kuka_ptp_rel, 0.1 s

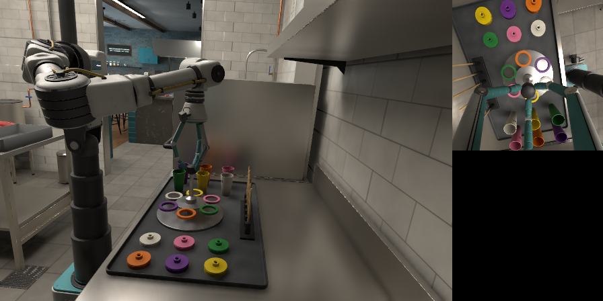R joints 71 51 -64 103 -100 103 89, 485 -208 178, 0 1 -100, -75 66 1, 32, tips 0 -22 199, 21 10 199, -18 12 199. Torso joints 452. Base. Camera 640 -1026 462, -6 96 -26, 100 8 6

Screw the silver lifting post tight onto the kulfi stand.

PTP_REL {A1 0.51, A2 -1.46, A3 -0.63, A4 -0.19, A5 -0.22, A6 -0.07, A7 -0.73}
GRIP(51.8)
SET_thumb({thumb_x 0.0, thumb_y -6.1, thumb_z 0.0})
SET_index({index_x 4.9, index_y 3.4, index_z 0.0})
SET_middle({middle_x -6.4, middle_y 2.8, middle_z 0.0})
